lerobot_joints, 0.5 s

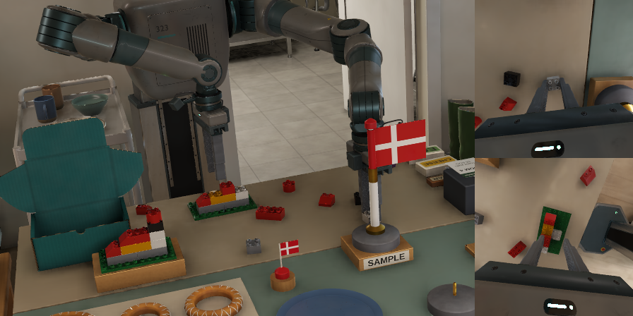R joints 108 22 -118 116 -84 65 0, 513 -70 97, 1 0 -100, -100 2 -1, 50. L joints 86 17 -101 47 -85 78 -62, 795 200 20, 0 0 -100, 100 -4 0, 30. Torso joints 672. Base. Camera 2251 -619 832, -88 31 -36, 37 92 -10
{"right_j1.pos": 108.1, "right_j2.pos": 22.0, "right_j3.pos": -117.9, "right_j4.pos": 115.8, "right_j5.pos": -83.7, "right_j6.pos": 64.6, "right_j7.pos": -0.4, "right_grip.pos": 39, "left_j1.pos": 85.7, "left_j2.pos": 17.2, "left_j3.pos": -101.2, "left_j4.pos": 47.3, "left_j5.pos": -84.8, "left_j6.pos": 77.7, "left_j7.pos": -62.1, "left_grip.pos": 24, "t1.pos": 671.9, "forward.pos": 0.0, "left.pos": 0.0, "turn_left.pos": 0.0}

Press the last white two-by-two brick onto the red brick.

{"right_j1.pos": 109.7, "right_j2.pos": 30.3, "right_j3.pos": -120.3, "right_j4.pos": 130.9, "right_j5.pos": -90.2, "right_j6.pos": 64.4, "right_j7.pos": -16.2, "right_grip.pos": 39, "left_j1.pos": 91.3, "left_j2.pos": 20.6, "left_j3.pos": -100.6, "left_j4.pos": 59.7, "left_j5.pos": -84.1, "left_j6.pos": 81.6, "left_j7.pos": -54.0, "left_grip.pos": 0, "t1.pos": 671.8, "forward.pos": 0.0, "left.pos": 0.0, "turn_left.pos": 0.0}
